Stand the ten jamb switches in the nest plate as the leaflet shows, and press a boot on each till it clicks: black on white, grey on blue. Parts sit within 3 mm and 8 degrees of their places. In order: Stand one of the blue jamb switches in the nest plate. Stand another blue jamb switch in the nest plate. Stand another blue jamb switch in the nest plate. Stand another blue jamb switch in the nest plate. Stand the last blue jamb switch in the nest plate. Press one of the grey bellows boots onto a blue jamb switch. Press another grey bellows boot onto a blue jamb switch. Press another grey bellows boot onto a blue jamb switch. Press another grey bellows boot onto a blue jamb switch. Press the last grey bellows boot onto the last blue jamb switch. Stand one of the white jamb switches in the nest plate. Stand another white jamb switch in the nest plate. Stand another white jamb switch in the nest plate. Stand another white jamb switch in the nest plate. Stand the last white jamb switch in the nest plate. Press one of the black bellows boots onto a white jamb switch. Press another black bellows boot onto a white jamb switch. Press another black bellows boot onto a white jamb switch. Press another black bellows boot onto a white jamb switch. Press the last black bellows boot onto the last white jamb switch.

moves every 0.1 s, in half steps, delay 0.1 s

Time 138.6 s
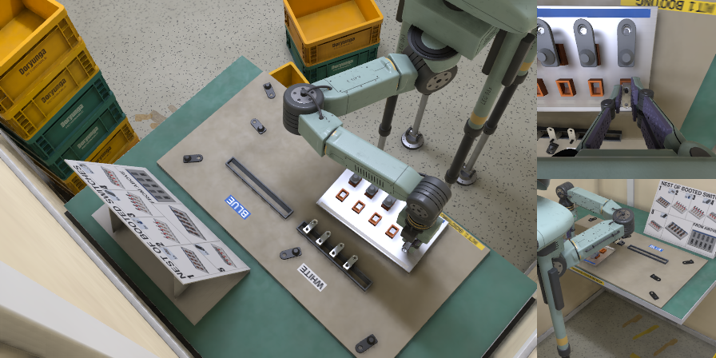C564 R557827365500600500575500434015e495778429

hold
hold
hold
hold
hold
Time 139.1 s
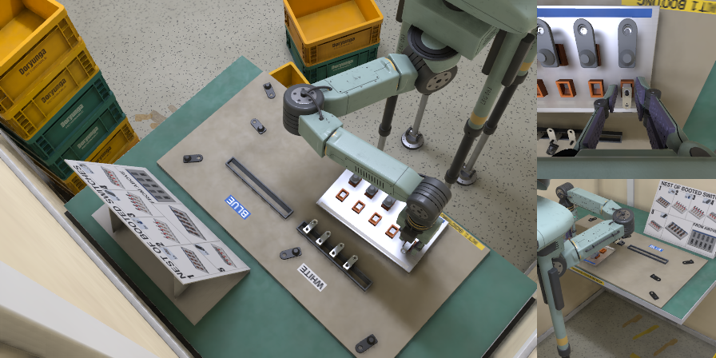C564 R557827365500600500575500434029e495778429

R500490500
R500478500
R500466500
R494460499
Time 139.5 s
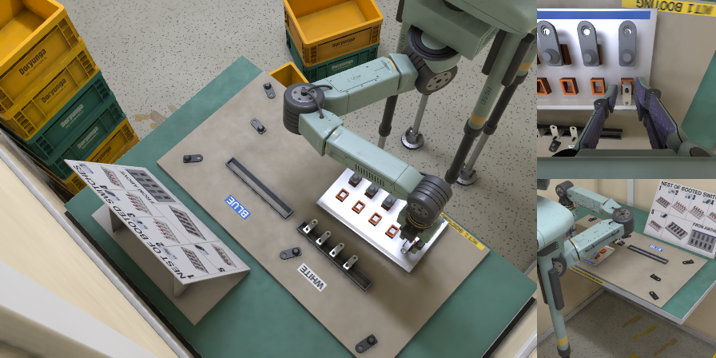C564 R557824365500600500575500434029e495777429

R472464493497502501500
R448476486
R432490478498504503500e492474530
R422498475498504503500e492468533
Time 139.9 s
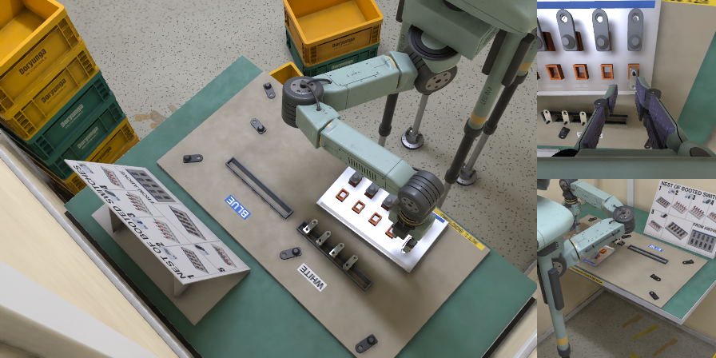C564 R550818363500600499574500433029e495774432

R418500474498506503500e492484530
R420502474496504502500
R421502472496504502500
R423504473495504504500
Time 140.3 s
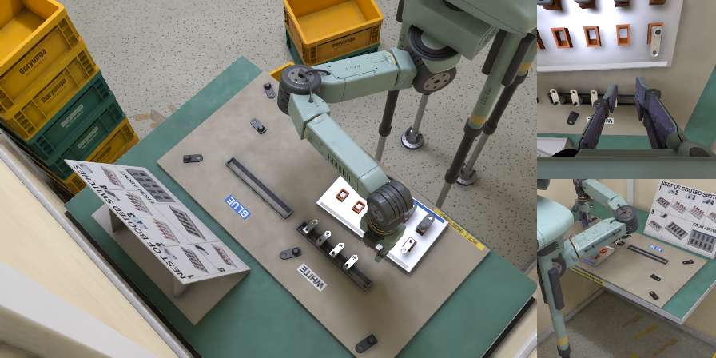C564 R533818357498600497572500431029e493771438

R433520476497504505500
R448538481498504503500
R470548487
R487546495
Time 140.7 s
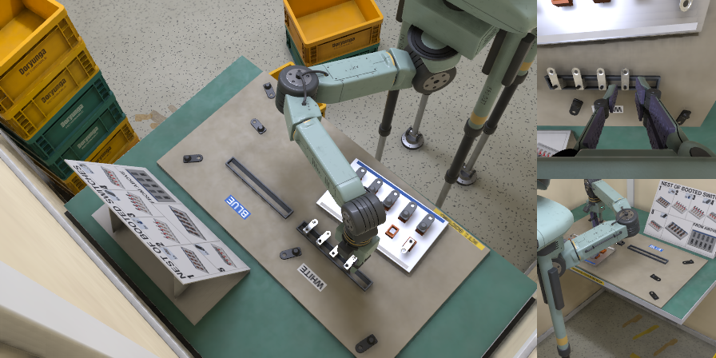C564 R520823353496600496570500429029e492774439

R498534499
R500524500
R500512500
R500504500
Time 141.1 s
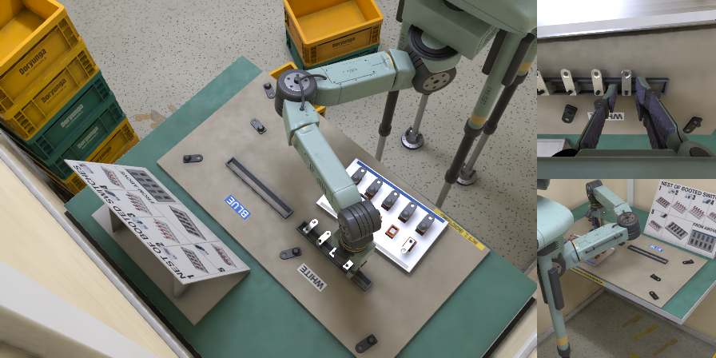C564 R519830352495600496570500429029e491778439

R500500500
hold
R500500500500500500479
hold
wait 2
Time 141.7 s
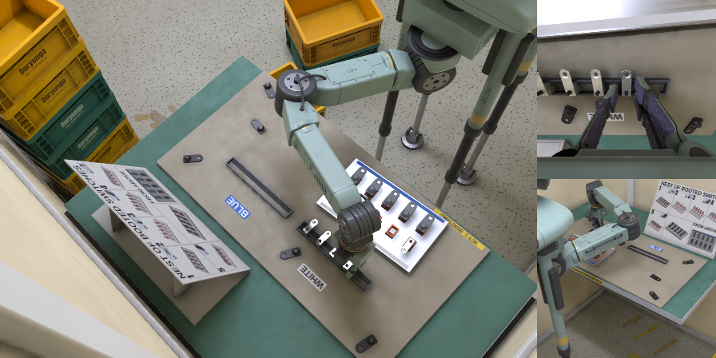C564 R519830352495600496570500429023e491778440

hold
hold
hold
hold
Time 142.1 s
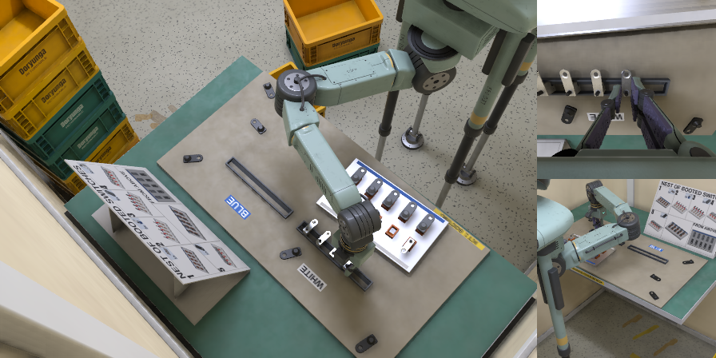C564 R519830352495600496570500429014e491778440

hold
hold
R502490501
R503476502
R502458504500502500500
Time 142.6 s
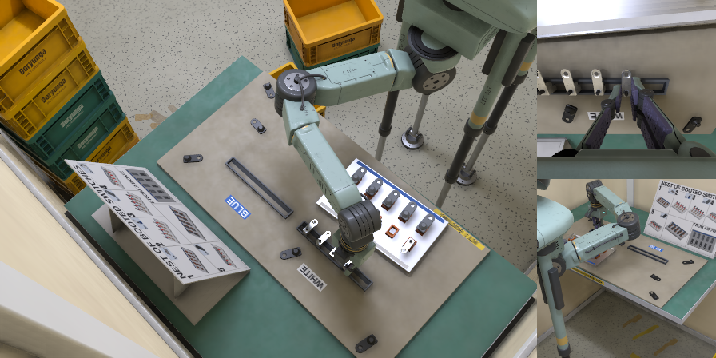C564 R519829353495600496570500428014e491778440

R503450502499504502500
R503460502500518500500
R503476502501530498500
R503486502501536498500
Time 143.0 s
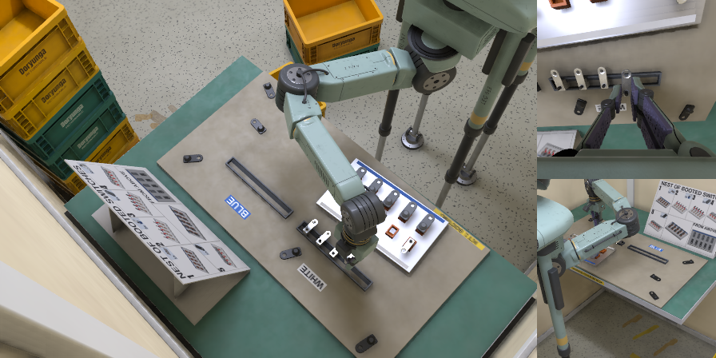C564 R520821353494600496566500425014e492773440

R504486505500538500500
R506488506500538500500
R509488508501538498500
R511492509501538498500
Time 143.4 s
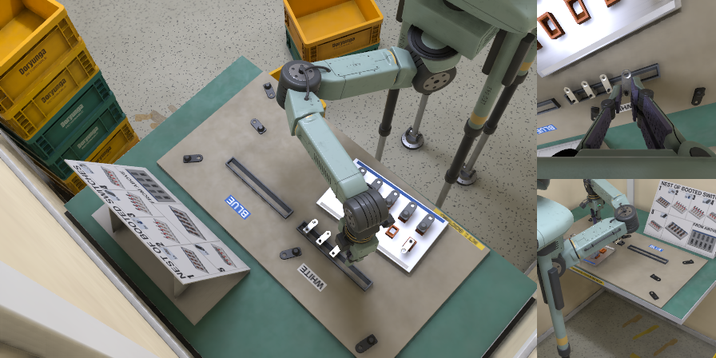C564 R521817354494600498539500408014e493770439

R511494509500538500500
R511496509500538500500
R512498507501538498500
R511500509501538498500
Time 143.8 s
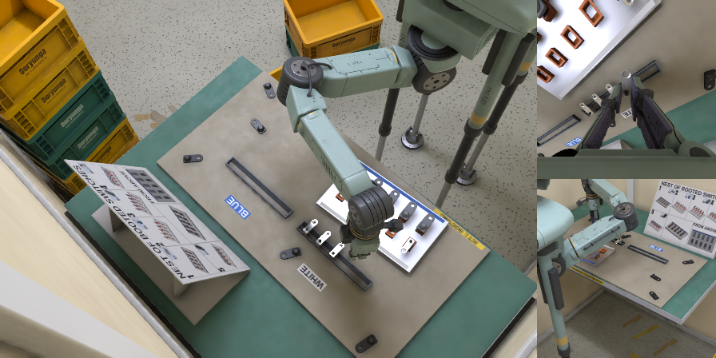C564 R523816356494600499511500401014e494767440

R513500510501536498500
R513500510500538500500
R514500508498538499500
R514500508499538497500
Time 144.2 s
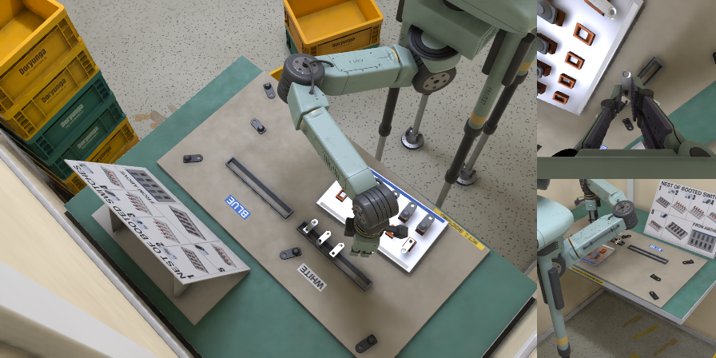C564 R526816358495600501486500401014e494764440

R513498510501538498500
R513500510500538500500
R513500510500538500500
R511500509498538499500
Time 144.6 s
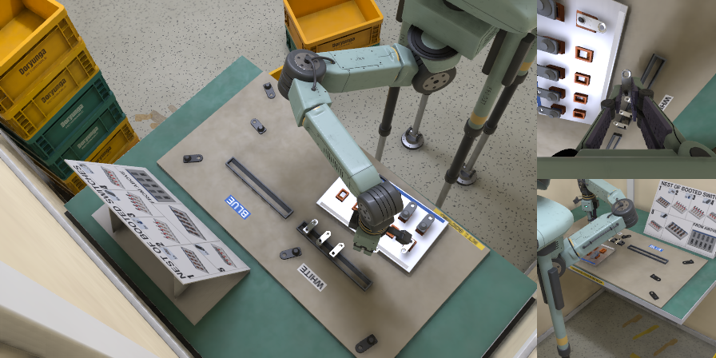C564 R529816360496600502456500410014e495762441

R512500507499538497500
R514500508501538498500e499500502
R513500510500538500500e492518498
R513500510500538500500e493516500
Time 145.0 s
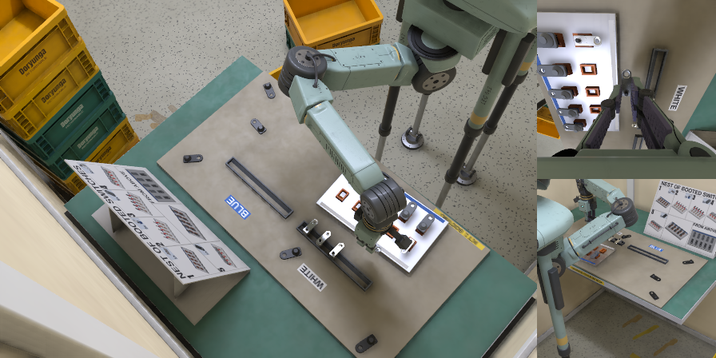C564 R532816362498600503432500426014e495760442

R513500510498538499500
R515500509500536500500
R515500509500538500500
R514500508500538500500e496512500
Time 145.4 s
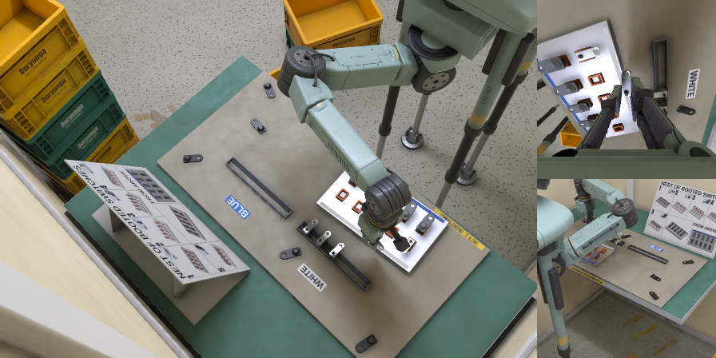C564 R535816364498600503414500448014e495761443

R511500509498538499500e491522499
R511500509498538499500e496508502
R514500508500538500500
R514500508500538500500
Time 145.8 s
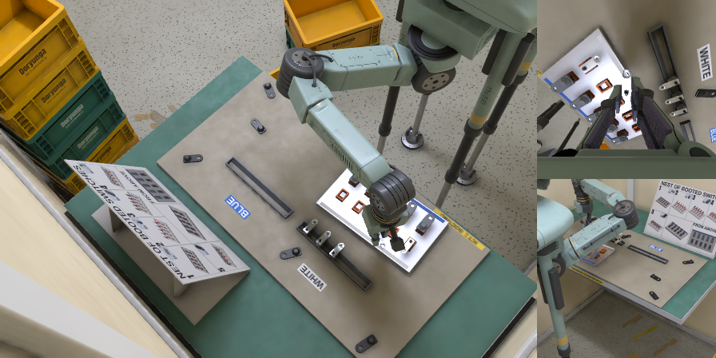C564 R537816366499600502403500475014e494763443

R513500510498538499500e497502505
R512498512498538499500e492518502
R513498510500538500500e495510501
R513500510500538500500
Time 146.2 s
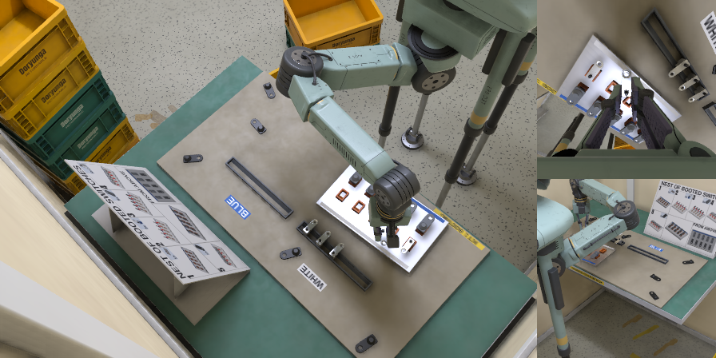C564 R540816368500600501400500503014e493763444

R511500509500538500500
R511500509500538500500e501494505
R514500508498536499500e494516499
R514500508498538499500e494514499
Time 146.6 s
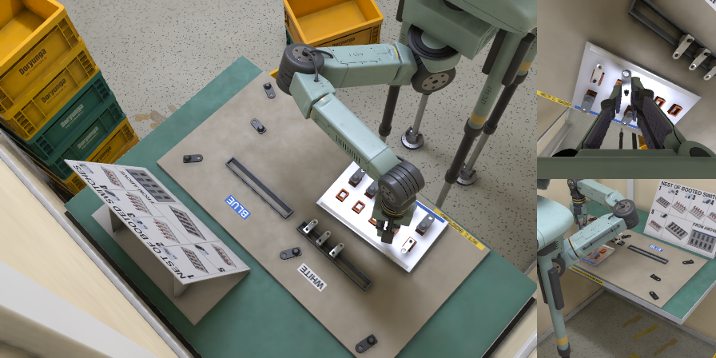C564 R543816370500600501405500531014e494761445

R511502509500538500500e501496503
R513502510500538500500e506484506
R514506508500536500500e504488505
R512518507500528500500e495512497
